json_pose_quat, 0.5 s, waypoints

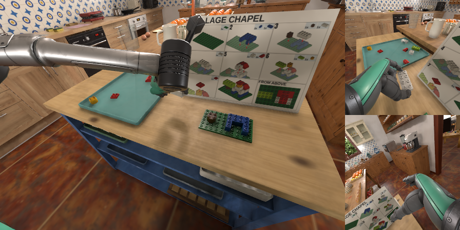R 467 -318 425, 72 43 -54, 50 -87 -1, 96, tips 15 -12 123, 21 106 124, 4 106 125, -13 107 122, -28 104 102. L 583 129 104, 57 -23 -79, -39 -92 -1, 38, tips 15 -11 124, 16 -84 126, 7 -45 63, -10 -43 56, -22 -42 51. Base. Head 16 26. Camera 229 25 336, 68 25 -69, 26 -96 -9
{"right": {"position": [0.467, -0.318, 0.425], "rotation": [0.129, -0.849, -0.225, -0.461], "gripper": 0.096, "thumb": [0.015, -0.012, 0.123], "index": [0.021, 0.106, 0.124], "middle": [0.004, 0.106, 0.125], "ring": [-0.013, 0.107, 0.122], "little": [-0.028, 0.104, 0.102]}, "left": {"position": [0.583, 0.129, 0.104], "rotation": [0.060, 0.928, -0.187, 0.317], "gripper": 0.038, "thumb": [0.015, -0.011, 0.124], "index": [0.016, -0.084, 0.126], "middle": [0.007, -0.045, 0.063], "ring": [-0.010, -0.043, 0.056], "little": [-0.022, -0.042, 0.051]}, "base": [0.000, 0.000, 0.000], "head": [0.278, 0.453]}

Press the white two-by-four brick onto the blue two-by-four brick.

{"right": {"position": [0.466, -0.318, 0.425], "rotation": [0.128, -0.848, -0.224, -0.463]}, "left": {"position": [0.562, 0.003, 0.100], "rotation": [0.042, 0.937, -0.135, 0.319], "gripper": 0.022, "thumb": [0.017, -0.039, 0.119], "index": [0.017, -0.057, 0.121], "middle": [0.007, -0.045, 0.062], "ring": [-0.010, -0.042, 0.056], "little": [-0.021, -0.041, 0.051]}, "head": [0.275, 0.454]}
